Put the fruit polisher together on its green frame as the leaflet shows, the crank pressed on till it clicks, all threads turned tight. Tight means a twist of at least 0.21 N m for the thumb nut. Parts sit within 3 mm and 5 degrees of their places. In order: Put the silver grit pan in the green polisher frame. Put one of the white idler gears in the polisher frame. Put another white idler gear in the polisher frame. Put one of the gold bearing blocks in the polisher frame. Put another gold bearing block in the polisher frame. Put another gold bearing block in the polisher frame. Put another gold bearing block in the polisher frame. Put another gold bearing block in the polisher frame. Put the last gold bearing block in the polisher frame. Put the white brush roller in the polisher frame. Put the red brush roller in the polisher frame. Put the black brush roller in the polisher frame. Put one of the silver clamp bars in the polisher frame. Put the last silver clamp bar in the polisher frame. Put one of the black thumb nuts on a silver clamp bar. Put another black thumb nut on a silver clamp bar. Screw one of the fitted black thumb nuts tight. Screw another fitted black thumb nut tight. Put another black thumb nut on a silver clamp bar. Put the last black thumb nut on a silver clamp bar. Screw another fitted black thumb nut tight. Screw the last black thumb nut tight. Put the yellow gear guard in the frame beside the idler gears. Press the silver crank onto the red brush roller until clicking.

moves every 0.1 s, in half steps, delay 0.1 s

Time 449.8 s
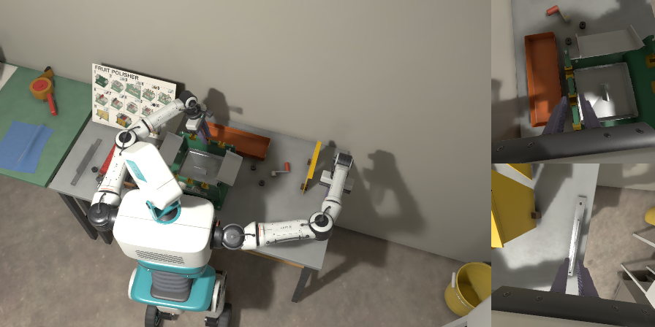C558 R595940463491597476594499465019e571873410 L462927541525597492470500405031e389871497

L458466485508526501510
L448476481508532501500
L445480479508534499520
L443484478508536499500
L443486478508536501510
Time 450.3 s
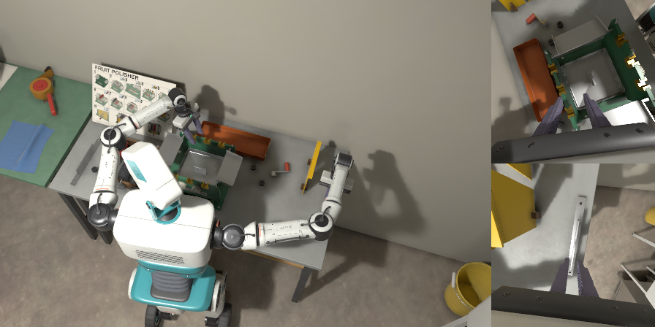C558 R595940463491597476594500465019e571873410 L449918536522597494443508419051e372866498

L443486478506536503500
L444486481506536501510
L444486481508534501500
L443486478508534501500
L443486478506536501500
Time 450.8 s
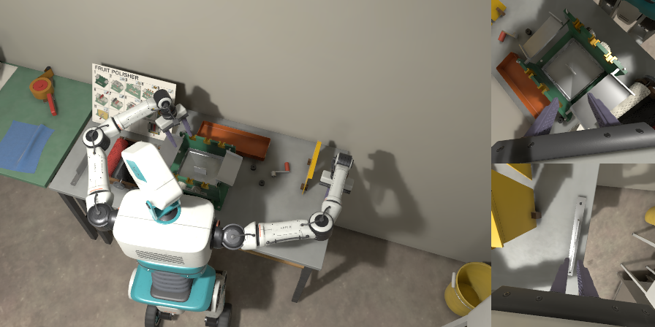C558 R595940463491597476594500465019e571873410 L435915531520598495421513440072e360865496

L445488479506536503500
L445488479506536503500
L443490478506536501500
L442490480506536501500
L442490480506534503500
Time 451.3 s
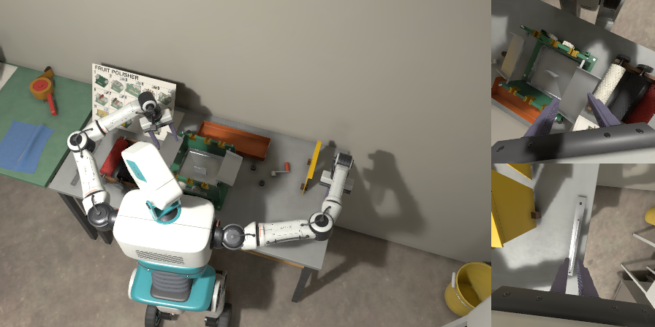C558 R595940463491597476594500465019e571873410 L419912525517598495405515471072e346865492

L445490479506534503500
L445492479504536503500
L445494479504536503500e458498475
L445496479504536503500
L445498479506536501500
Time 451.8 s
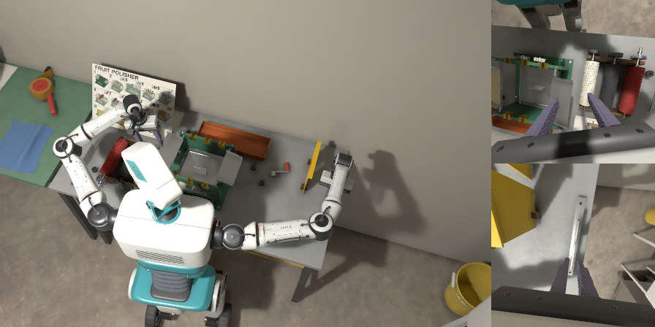C558 R595940463491597476594500465019e571873410 L404910519513599496401514505072e334866486

L448506481504532501500
L458524485502526502500
L471544489502518502500
L485568495
L496584499500502500500
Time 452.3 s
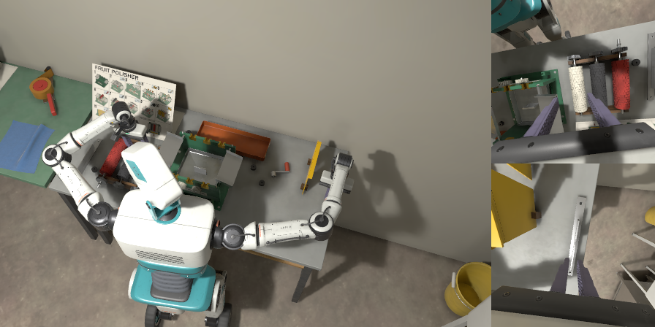C558 R595940463491597476594500465019e571873410 L393916515512599496405512530072e324870479

L500584500
L500572500
L500556500
L500540500
L500520500
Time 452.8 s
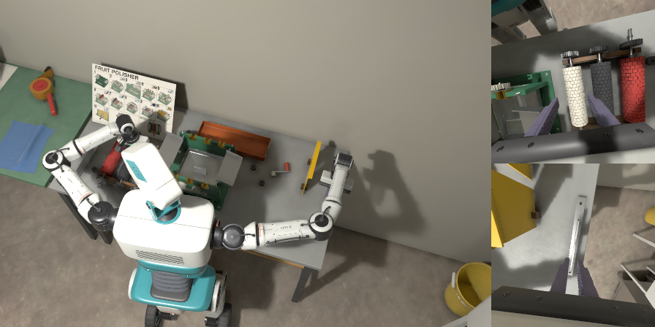C558 R595940463491597476594499465019e571873410 L392936515511599496405512530072e322878478

hold
hold
L500520498e496502497
L500542498502500500500e495506495
L500550498
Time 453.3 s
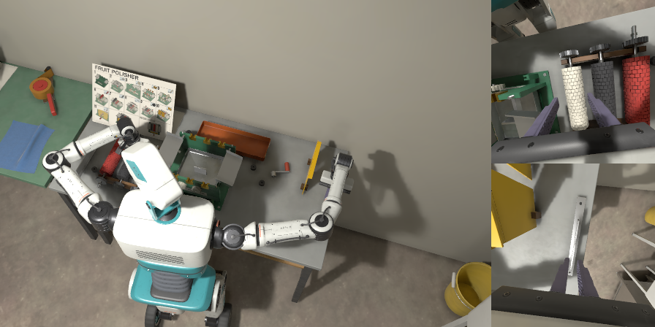C558 R595940463491597476594499465019e571873410 L392940515512599496405512530072e321879477

L500546498
L498536500
L498528500500500500460
L500516500500500500460
L502506500500500500460
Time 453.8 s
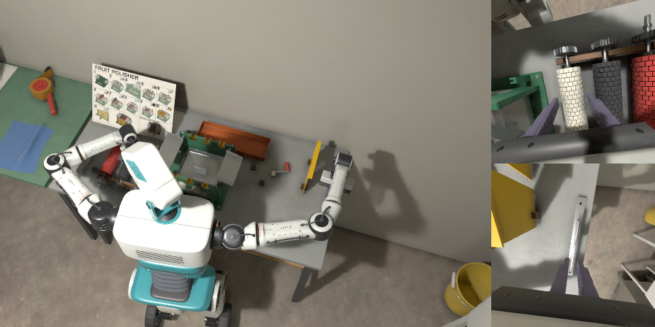C558 R595940463491597476594499465019e571873410 L392950514511599497405512530072e321883477

hold
L500500500
L500500500500500500490
L500500500500500500490
L500500500500500500490
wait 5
L500470500
L500438500
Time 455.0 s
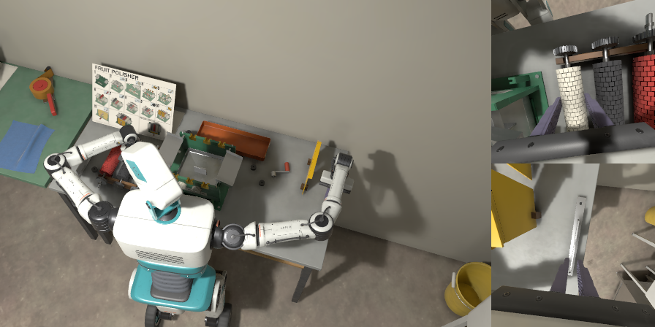C558 R595940463491597476594499465019e571873410 L392951514511599497405512530057e321883477

L500410502
L502398500
L504394501
L508396499
L521402497e522460516
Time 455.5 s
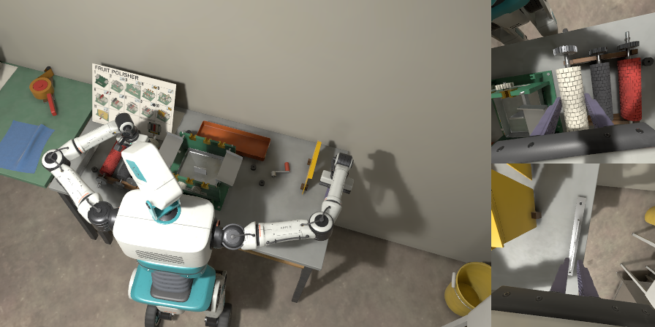C558 R595940463491597476594499465019e571873410 L393926514511599496405512530057e323874479

L537410496500500498500e533456522
L560428494e546462530
L579446491501500496500e555466533
L591468491499500496500
L599486490499500496500
